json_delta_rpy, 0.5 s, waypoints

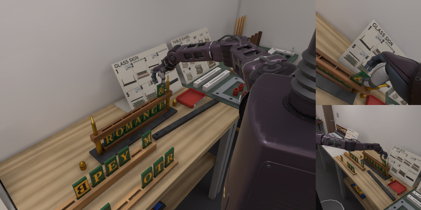R 499 -587 207, 1 -4 -100, 92 -40 3, 28, tips 13 19 105, 20 59 105, 5 60 105, -8 34 55, -18 33 49. Base. Camera 142 265 729, 32 -75 -58, -92 -38 -1

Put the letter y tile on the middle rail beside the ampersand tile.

{"arm": {"position": {"x": -0.9, "y": 191.7, "z": 0.0}, "rotation": {"roll": 1.4, "pitch": 0.5, "yaw": 1.9}, "thumb": {"thumb_x": 0.0, "thumb_y": 0.1, "thumb_z": 0.0}, "index": {"index_x": 0.0, "index_y": -0.1, "index_z": 0.0}, "middle": {"middle_x": 0.0, "middle_y": 0.1, "middle_z": 0.0}, "ring": {"ring_x": 0.0, "ring_y": 0.1, "ring_z": 0.5}, "little": {"little_x": 0.1, "little_y": -1.0, "little_z": 1.1}}, "base": {"forward": -0.2, "left": -0.1, "turn_left": 0.0}}
